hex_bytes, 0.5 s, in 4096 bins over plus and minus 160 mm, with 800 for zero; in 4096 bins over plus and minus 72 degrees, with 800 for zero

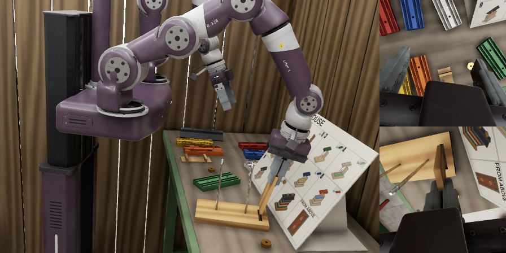R 258 412 900, -17 98 11, 98 18 -10, 7. L 173 333 1326, 44 89 -12, -27 0 -96, 94. Base. Camera 555, 3 31 95, 100 -9 0

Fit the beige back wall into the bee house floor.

7DF8368AF7FC8097FEFFF800800800800800800000800800800
